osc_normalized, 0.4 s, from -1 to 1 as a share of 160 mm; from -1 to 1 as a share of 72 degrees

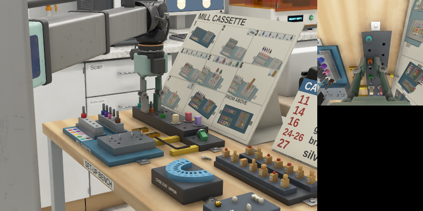R 608 -662 47, 0 0 -100, -1 -100 0, 23. Camera -529 -24 390, 84 -49 -25, -50 -86 -1

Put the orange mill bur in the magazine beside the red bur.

[0.000, 0.000, 0.000, 0.000, 0.000, 0.000, 0.81]
